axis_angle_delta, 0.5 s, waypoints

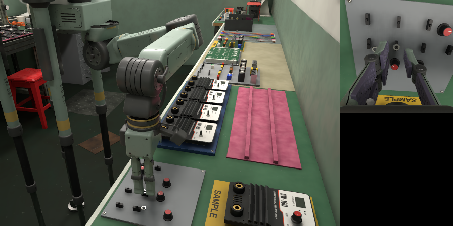R 556 -469 847, 0 0 -100, -7 100 0, 24. Base. Camera 735 -927 1264, -24 86 -45, 96 26 0

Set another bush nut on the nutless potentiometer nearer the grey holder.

position: 0.0 0.0 -1.1; rotation: 0.64 0.63 -0.45 0.1; gripper: 1.8
base: 0.0 0.0 0.0
